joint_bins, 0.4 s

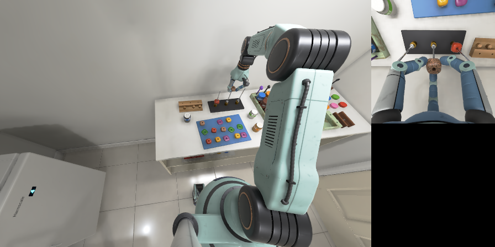R joints 7 44 73 1 59 -76, 605 -79 169, 0 0 -100, 37 93 0, 29, tips 0 -21 147, 21 12 147, -20 12 146. Torso joints 317. Base. Camera 35 211 731, 49 0 -87, 1 -100 0

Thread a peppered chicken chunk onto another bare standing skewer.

128 137 133 128 113 128 25 128 128 128 128 128 128 128 128 128 128 128 128 128
